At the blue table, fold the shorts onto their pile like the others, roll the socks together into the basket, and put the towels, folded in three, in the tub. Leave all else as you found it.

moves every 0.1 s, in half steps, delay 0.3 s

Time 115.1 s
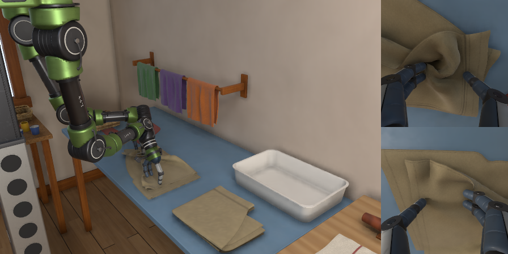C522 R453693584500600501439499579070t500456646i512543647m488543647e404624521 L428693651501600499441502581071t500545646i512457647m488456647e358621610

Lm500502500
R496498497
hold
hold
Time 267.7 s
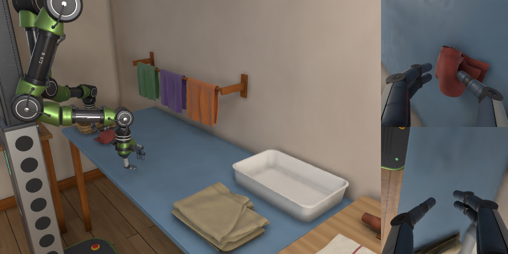C522 R437670578527585544543448574034t500474646i512525646m488525646e352589537 L369682702545586475426551544050t500534646i512467647m488467647e323599633

L518502488523506538500
L516504490523504538500
L516506490523504538500
L516508490523504536500
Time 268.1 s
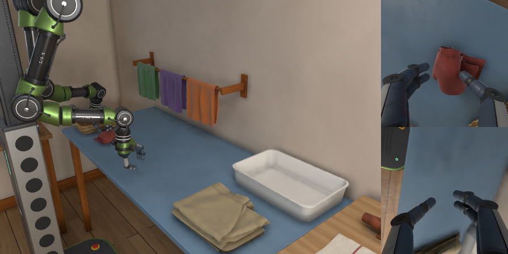C522 R437670578527585544543448574034t500474646i512525646m488525646e352589537 L371681700524596487419527551060t500539646i512462647m488462647e321599634

L516510490523504536500
L516510490523504536500
L516510490523504538500
L516512490521504537500
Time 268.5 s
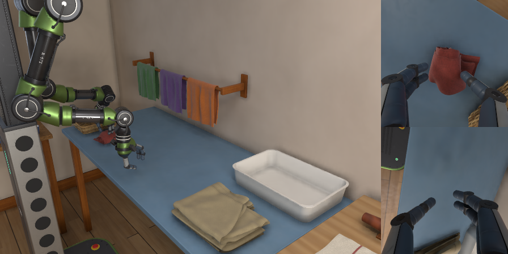C522 R437670578527585544543448574034t500474646i512525646m488525646e352589537 L373683699502600501417501555062t500540646i512461647m488461647e324599639

L513510492518504531500
L509508493515504524500
L505504495
hold
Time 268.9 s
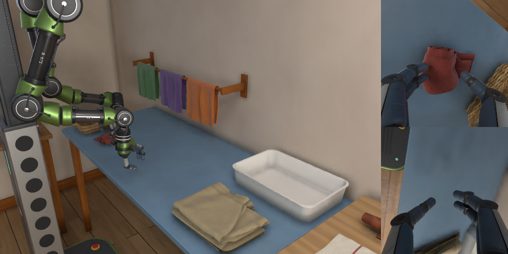C522 R437670578527585544543448574034t500474646i512525646m488525646e352589537 L375685698480597515421475556062t500540646i512461647m488461647e332599644

hold
hold
hold
hold
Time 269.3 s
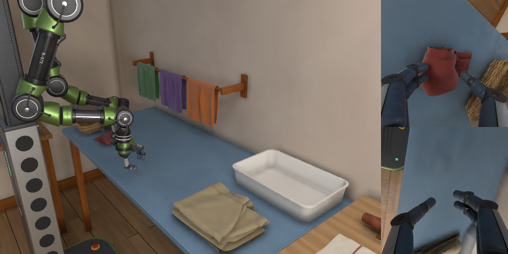C522 R437670578527585544543448574034t500474646i512525646m488525646e352589537 L376686697472594520424466555062t500540646i512461647m488461647e336599645

L507502493502502502500
L514506486503506505500
L521514481505512505500
L519522481505514507500
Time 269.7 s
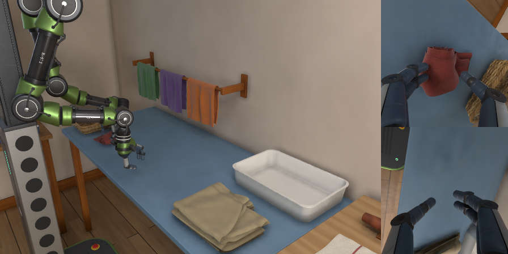C522 R437670578527585544543448574034t500474646i512525646m488525646e352589537 L376686697472594520424466555062t500540646i512461647m488461647e336599645

L514528486503512505500
L507528493
L501526496
L500522500t500499500i500501500m500501500
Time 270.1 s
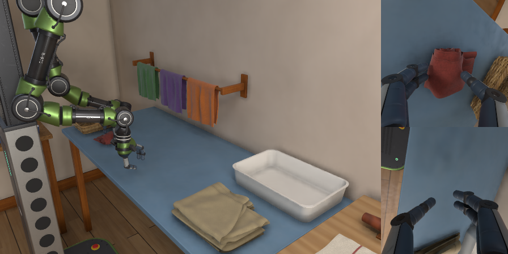C522 R437670578527585544543448574034t500474646i512525646m488525646e352589537 L380689694470592525430461560062t500540646i512461647m488461647e340598646

L498516500t500496500i500503500m500503500
L496510501t500497500i500503500m500503500
L492508503t500495499i500504500m500504500
L489508506t500488498i500509499m500509499
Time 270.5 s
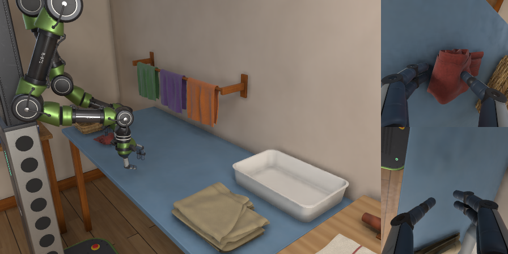C522 R437670578527585544543448574034t500474646i512525646m488525646e352589537 L381693694471592525430461560059t500539646i512463646m488463646e343598647

L489508506t500481495i500514498m500514498
L491506507t500477494i500517497m500517497
L493502505i500514497m500515497
L493500503t500492499i500509499m500509499
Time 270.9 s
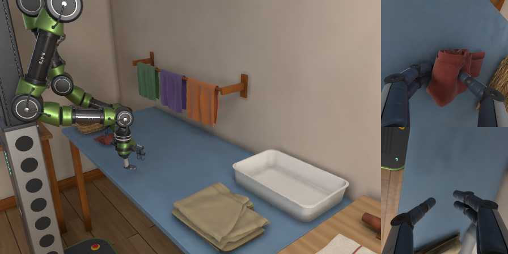C522 R437670578527585544543448574034t500474646i512525646m488525646e352589537 L380694695471592525430462560040t500528644i512471645m488471645e343598647

L494502501t500501502i500501501m500501501
L494502501t500507503i500495502m500495502
L493502503t500511504i500492503m500492503
L493502503t500508503i500495502m500494502
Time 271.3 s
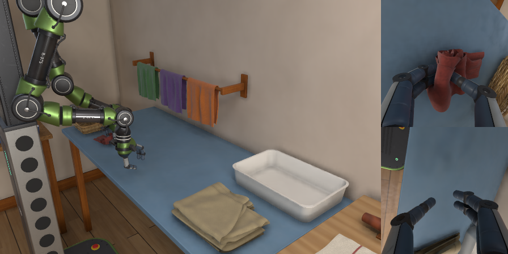C522 R437670578527585544543448574034t500474646i512525646m488525646e352589537 L379694695471592525430461560016t500516641i512482644m488482644e343598647

L493502503t500506503
L493504503t500500501i500501501m500500501
L493506505t500494499i500504500m500504500
L491506505t500485495i500510498m500510498
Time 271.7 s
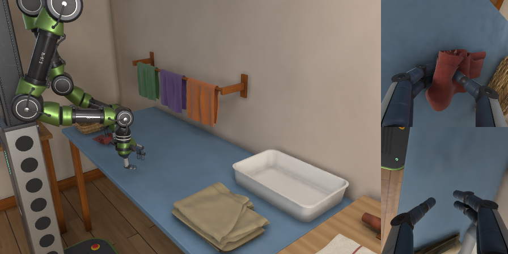C522 R437670578527585544543448574034t500474646i512525646m488525646e352589537 L378694696471592525430461560031t500525645i512477646m488477646e342598647

L491506505t500477490i500517494m500517494
L492506503t500475489i500519493m500520493
L493504503t500481491
L493504503t500484494i500513496m500513496
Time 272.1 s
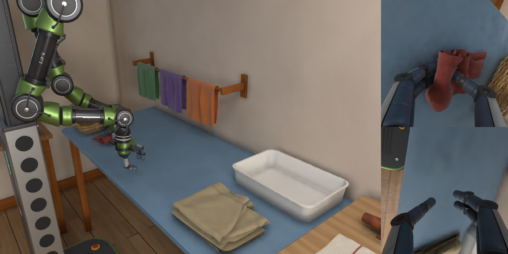C522 R437670578527585544543448574034t500474646i512525646m488525646e352589537 L377695697470592525430461560013t500515642i512485645m488485644e342598647

Lt500486495i500511497m500511497
Lt500488496i500510497m500510497
Lt500489496i500509497m500509497
Lt500481491i500515494m500515494
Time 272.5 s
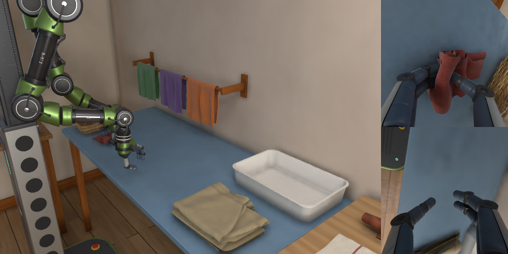C522 R437670578527585544543448574034t500474646i512525646m488525646e352589537 L377695697470592525430461560010t500514642i512486644m488487644e342598647

Lt500478489i500517493m500517493
L496500499i500518493m500518493
hold
L496500499t500478489
hold
Lm500518492
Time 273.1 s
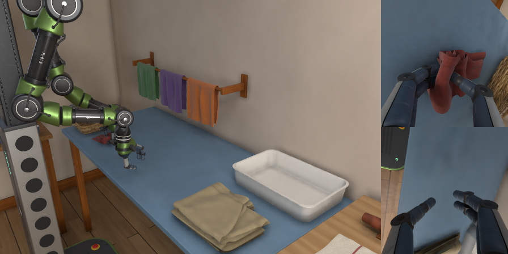C522 R437670578527585544543448574034t500474646i512525646m488525646e352589537 L377695697471592525430461560009t500513642i512487645m488487645e342598647

L498500500i500518492
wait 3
L498486500497496495500
L498470498492492489500
L500452498485484478500
L503440496480480471500
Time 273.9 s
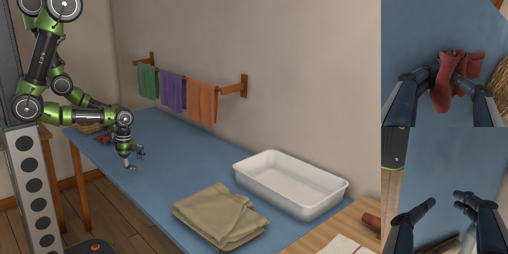C522 R437670578527585544543448574034t500474646i512525646m488525646e352589537 L377694697471592525430462560009t500513642i512487645m488488645e341598647

L503436496478474469500
L503440494480472469500
L505446495486470470500
L505452493490468472500
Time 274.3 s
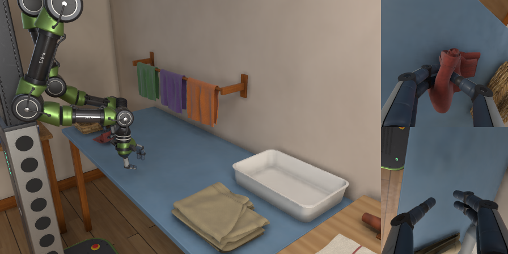C522 R437670578527585544543448574034t500474646i512525646m488525646e352589537 L377685697483598512419479555008t500513642i512487645m488487645e331599644

L507456495492464473500
L505458493492464473500
L505460493492462471500
L505462491492464471500
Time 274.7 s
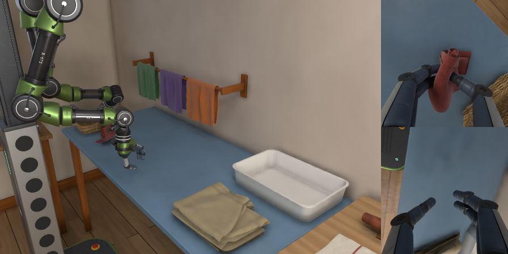C522 R437670578527585544543448574034t500474646i512525646m488525646e352589537 L379677695499600503408498539008t500512642i512487645m488487645e326599641

L507464491492464471500
L505466491492464473500t500479489
L507464491494462473500
L507464491494462473500i500519492
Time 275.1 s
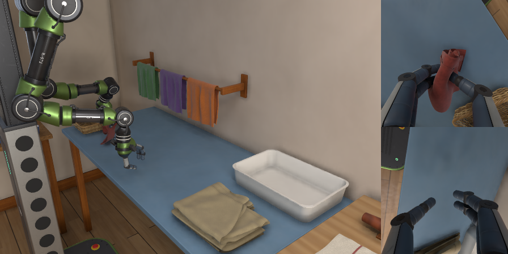C522 R437670578527585544543448574034t500474646i512525646m488525646e352589537 L380670694517599500403516518008t500512642i512487645m488487645e322599637

L507464491498462473500
L508464489502462472500
L510464489506462475500
L510464487508462475500m500519491
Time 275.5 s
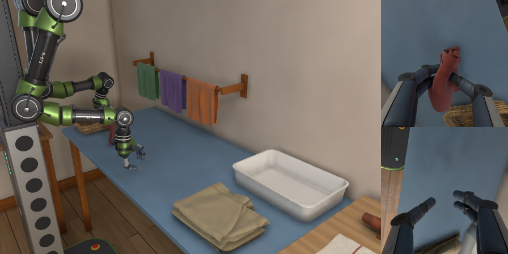C522 R437670578527585544543448574034t500474646i512525646m488525646e352589537 L382664693532595502405532496008t500511642i512487645m488487645e318598633

L512464488508462475500
L512466488508462475500
L512468488508464475500
L510472489505466477500
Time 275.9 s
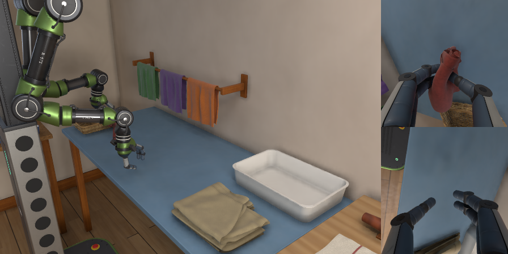C522 R437670578527585544543448574034t500474646i512525646m488525646e352589537 L384658691544588515415547477007t500511642i512487646m488487645e312597627

L507476493505472480500
L505482495502480486500
L505490497501488492500
L502496498501494496500
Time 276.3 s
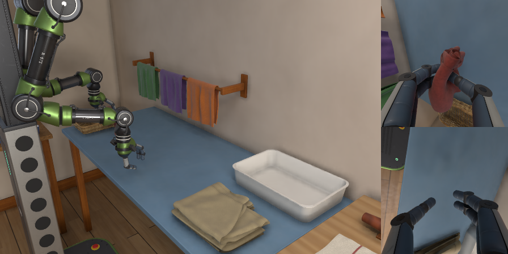C522 R437670578527585544543448574034t500474646i512525646m488525646e352589537 L386652690551581528428559462007t500511642i512487646m488487645e307595623

hold
hold
hold
hold
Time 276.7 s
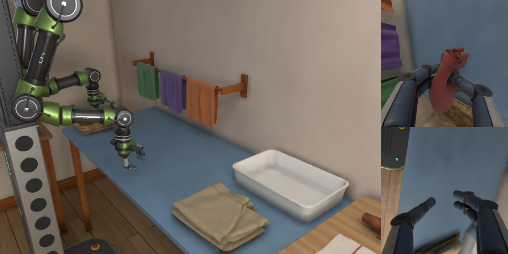C522 R437670578527585544543448574034t500474646i512525646m488525646e352589537 L387651689552579532432561459007t500511642i512487646m488487645e305594622

hold
hold
hold
hold
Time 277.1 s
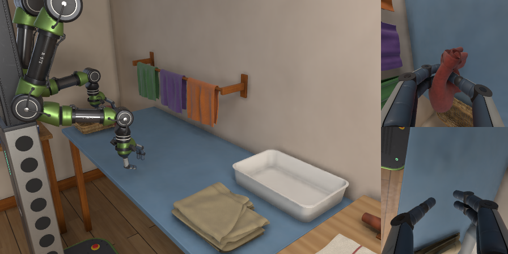C522 R437670578527585544543448574034t500474646i512525646m488525646e352589537 L387651689553579532432561459007t500511642i512487646m488487645e305594622

hold
hold
hold
hold
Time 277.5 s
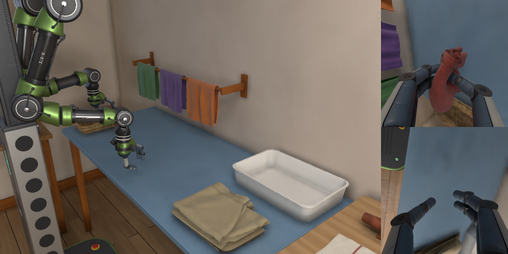C522 R437670578527585544543448574034t500474646i512525646m488525646e352589537 L387651689553579532432561459007t500511642i512486646m488487645e305594622

hold
hold
B501503500
B502511500
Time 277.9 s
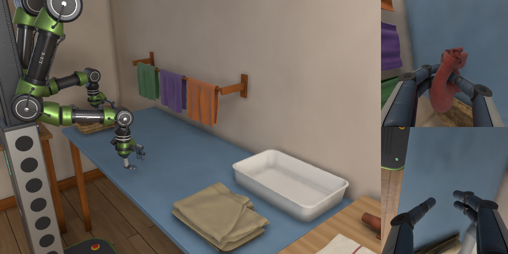C522 R437670578527585544543448574034t500474646i512525646m488525646e352589537 L387651689553579532432561459007t500511642i512487646m488487645e305594622

B504522500
B506533500
B508542500
B509550499
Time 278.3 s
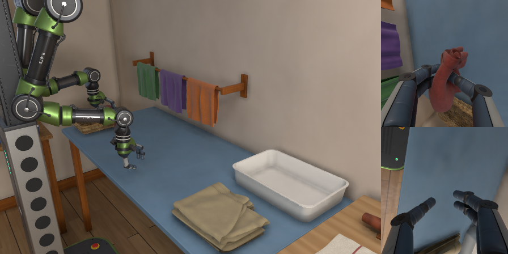C522 R435670580527585545544448573034t500474646i512525646m488525646e350589541 L386651692552579532432561460007t500511642i512486646m488487645e303594626

B510557499
B512562500
B512565500
B512566500
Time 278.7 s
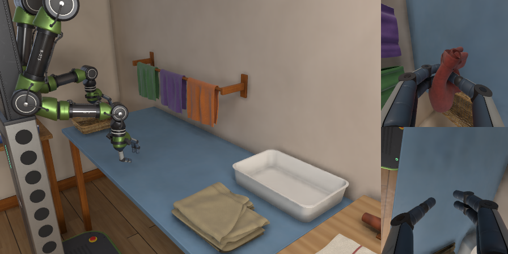C522 R426670599527585544543448574034t500474646i512525646m488525646e341589559 L376651711553579532432561459007t500511642i512486646m488487645e295594644

B512566499
B513564499
B512560500
B510554500
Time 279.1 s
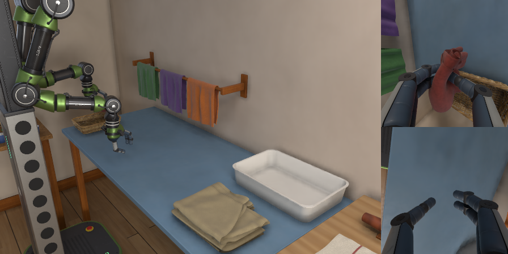C522 R414670624527585544544448574034t500474646i512525646m488525646e329589584 L365651736553579532432561459007t500511642i512486646m488487645e283594669

B508547500
B507539500
L501496492 B506530500
B504519500
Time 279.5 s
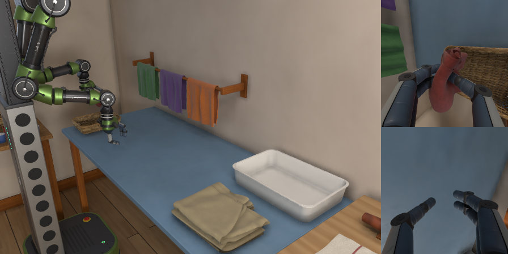C522 R404669646527586544544448574034t500474646i512525646m488525646e319589605 L355651758553579531432561459007t500511642i512486646m488487645e273594690

B502509500
hold
hold
hold
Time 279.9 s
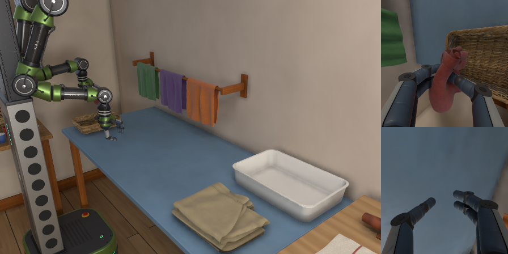C522 R400669654527586544544448574034t500474646i512525646m488525646e315589614 L351651766553579531432561459007t500511642i512486646m488487645e269594698

hold
hold
hold
hold
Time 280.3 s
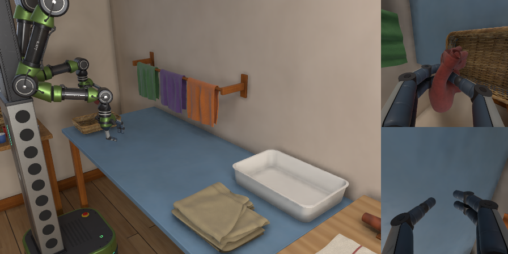C522 R401670653527585544544448573034t500474646i512525646m488525646e315589614 L351651765553579532432561460007t500511642i512486646m488487645e269594698

hold
hold
hold
hold
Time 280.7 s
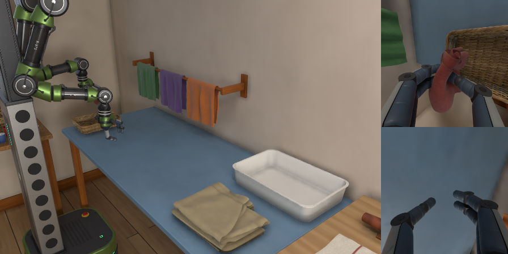C522 R400670654527585544544448574034t500474646i512525646m488525646e315589614 L351651766553579531432561459007t500511642i512486646m488487645e269594698

hold
hold
hold
hold
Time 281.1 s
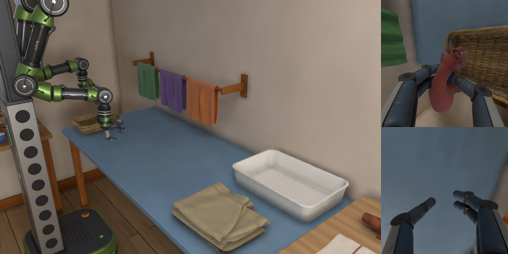C522 R400670654527585544544448573034t500474646i512525646m488525646e315589614 L351651766553579532432561459007t500511642i512486646m488487645e269594698

hold
L493510493
L486522488498498502500
L478540483497496504500
L477552480497496504500
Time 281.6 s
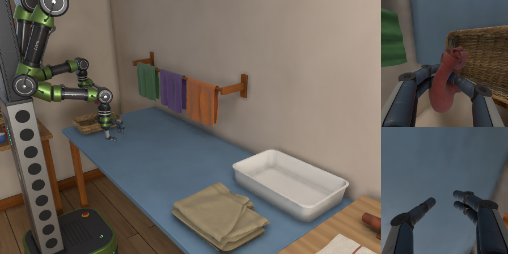C522 R400670654527585544544448573034t500474646i512525646m488525646e315589614 L351651765553579532432561459007t500511642i512486646m488487645e269594698

L481560481497494506500
L486562486497494506500
L495562495495494507500
L502564502495496507500
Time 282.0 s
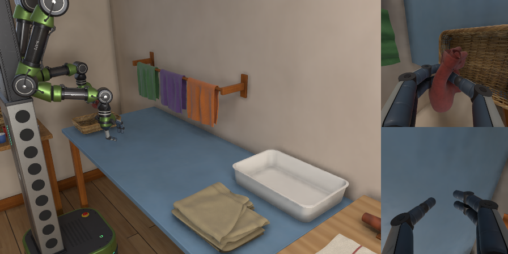C522 R400670654527585544544448573034t500474646i512525646m488525646e315589614 L347660762550581531432559457007t500511642i512487646m488487645e267593697

L513560508493496509500
L520554513495496509500
L533544523495496507500
L540538530495496507500
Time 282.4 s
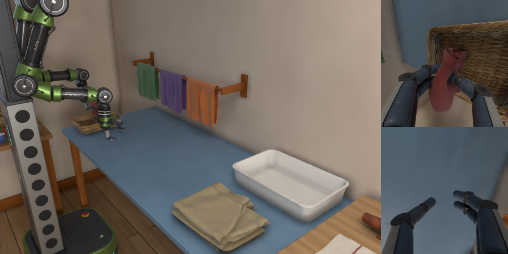C522 R400670654527585544544448573034t500474646i512525646m488525646e315589614 L347671762546584530430555454007t500511642i512487646m488487645e269595700

L544534533495496503500
L538532528498494502500
L529526520
L522520515
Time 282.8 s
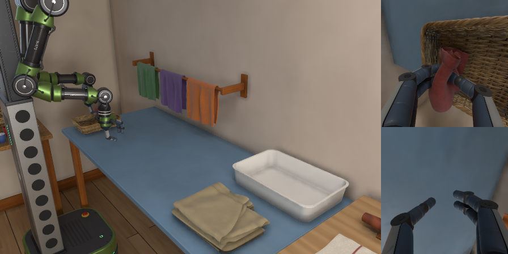C522 R400670654527585544544448573034t500474646i512525646m488525646e315589614 L353678767541586529429551451007t500511642i512487646m488487645e278598707

hold
L506504503
hold
hold
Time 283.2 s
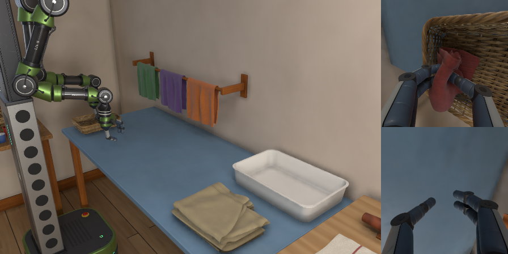C522 R400670654527585544544448573034t500474646i512525646m488525646e315589614 L358682770541586529430550449007t500511642i512487646m488487645e283599711

hold
L498500500
L491500495505498495500
L484502488508498489500
L473506480515500480500
L465508475518500474500
L462514472520500473500
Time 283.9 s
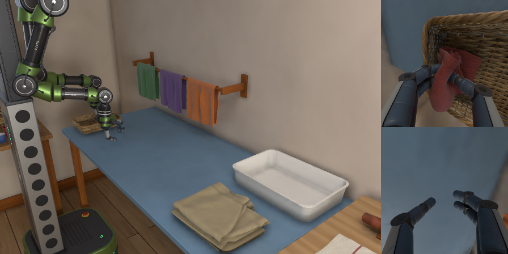C522 R400670654527585544544448573034t500474646i512525646m488525646e315589614 L357682770542585531431552450007t500511642i512487646m488487645e281598710

L462518472520500473500
L467522475518500474500
L471524480515498478500
L478522485513498482500
